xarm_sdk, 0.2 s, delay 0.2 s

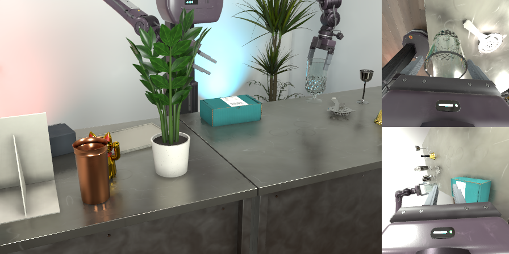R 563 -134 252, 21 84 -50, -3 -51 -86, 36. L 425 466 173, 0 -22 -98, 100 -2 0, 110. Base. Camera 1971 -788 603, -87 35 -36, 38 92 -1
right.set_servo_cartesian([562.8, -134.4, 252.3, -120.4, -5.0, -11.3])
right.set_gripper_position(278)
left.set_servo_cartesian([424.7, 465.8, 173.0, -180.0, 12.7, 88.8])
left.set_gripper_position(850)
base.move(0.0, 0.0, 0.0)

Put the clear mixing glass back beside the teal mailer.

right.set_servo_cartesian([562.7, -134.6, 252.4, -120.4, -5.0, -11.3])
left.set_servo_cartesian([425.0, 465.0, 159.0, -180.2, 12.7, 88.8])
